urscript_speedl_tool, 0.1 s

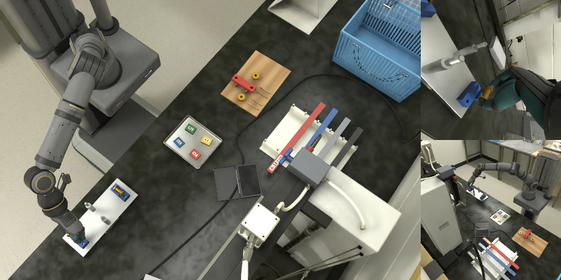R -389 1189 178, -24 92 -30, 78 0 -62, 17, tips 13 19 104, 13 59 105, 5 37 53. Base. Camera 1222, 0 93 37, 100 0 0

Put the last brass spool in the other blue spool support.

speedl(in_tool([0.009, 0.002, 0.022, 0.00, 0.00, 0.00]), a=5)
rq_move(249)
set_thumb([0.000, 0.000, 0.000])
set_index([0.000, 0.000, 0.000])
set_middle([0.000, 0.000, 0.000])
set_base([0.000, 0.000, 0.00])
